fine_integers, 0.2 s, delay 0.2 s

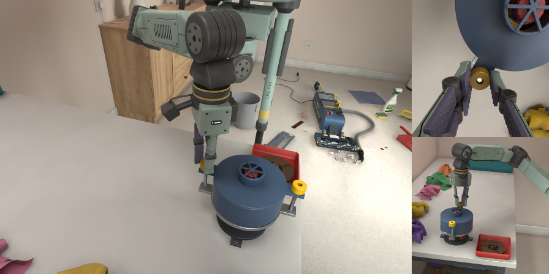R 740 70 148, 1 0 -100, 84 54 0, 23. Base. Camera 1104 176 489, -77 -23 -59, -32 95 4
73986,6981,14845,15120,27484,42,2328,0,0,0

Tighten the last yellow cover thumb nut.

73929,6777,14851,24506,19696,-19,1336,3,-3,-1
